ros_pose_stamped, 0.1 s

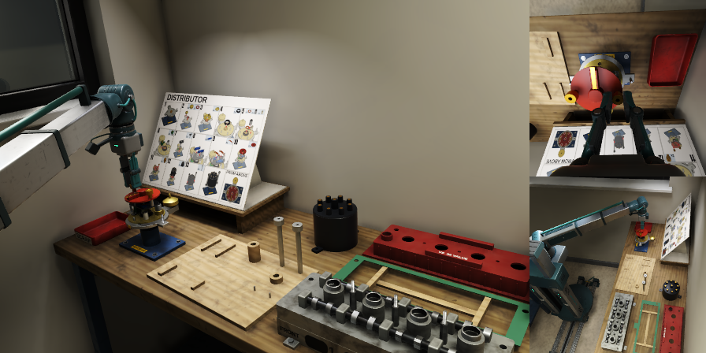R 421 -704 185, 0 0 -100, 100 1 0, 18. Base. Camera -609 -66 587, 62 -71 -34, -77 -63 -8
pose: {position: {x: 0.4212, y: -0.7045, z: 0.1847}, orientation: {x: -0.703, y: -0.711, z: 0.000, w: 0.002}}
gripper: {position: 0.0179}
base: {forward: 0.0000, left: 0.0000, turn_left: 0.000}

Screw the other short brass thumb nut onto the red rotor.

pose: {position: {x: 0.4202, y: -0.7035, z: 0.1837}, orientation: {x: -0.910, y: -0.415, z: -0.001, w: 0.001}}
gripper: {position: 0.0119}
